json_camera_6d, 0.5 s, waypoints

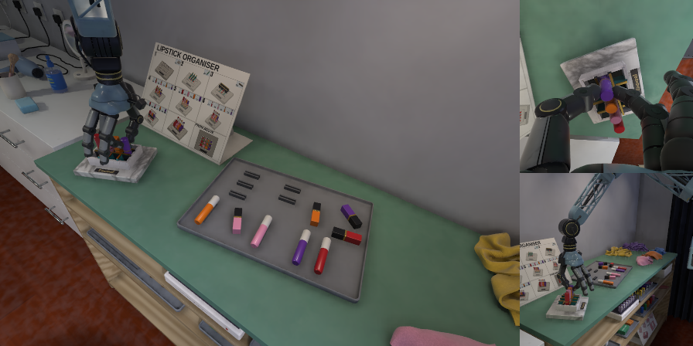R -400 -99 817, -10 78 62, -45 51 -73, 13, tips 0 -19 174, 30 95 176, 0 17 177, -30 94 176. Camera 581, 8 -76 -65
{"arm": {"position": [-0.400, -0.099, 0.817], "rotation": [0.885, 0.355, -0.301, -0.454, 0.513, -0.729], "gripper": 0.013, "thumb": [0.000, -0.019, 0.174], "index": [0.030, 0.095, 0.176], "middle": [0.000, 0.017, 0.177], "ring": [-0.030, 0.094, 0.176]}}

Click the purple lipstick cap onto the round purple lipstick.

{"arm": {"position": [-0.400, -0.095, 0.819], "rotation": [0.886, 0.354, -0.301, -0.453, 0.512, -0.730], "gripper": 0.000, "thumb": [0.000, 0.004, 0.164], "index": [0.030, 0.095, 0.176], "middle": [0.000, -0.020, 0.157], "ring": [-0.030, 0.095, 0.176]}}
